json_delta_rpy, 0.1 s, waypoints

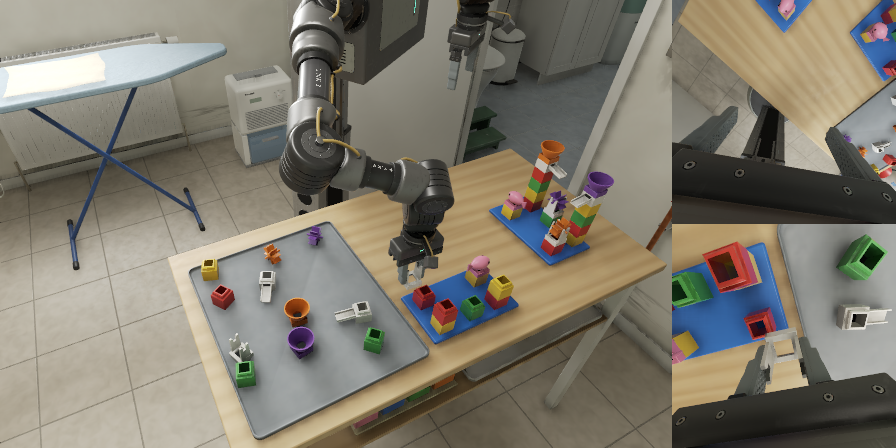R 413 -421 110, 0 0 -100, -56 -83 0, 38. L 317 -12 411, 0 0 -100, 0 -100 0, 110. Base. Camera 656 -1144 953, -39 62 -68, 85 53 1

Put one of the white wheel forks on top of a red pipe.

{"right": {"position": {"x": 28.8, "y": 14.9, "z": -6.3}, "rotation": {"roll": -0.2, "pitch": -0.3, "yaw": 2.2}, "grip": 0.26}, "left": {"position": {"x": -0.4, "y": 0.2, "z": 0.0}}, "base": {"forward": 0.1, "left": 0.0, "turn_left": 0.0}}
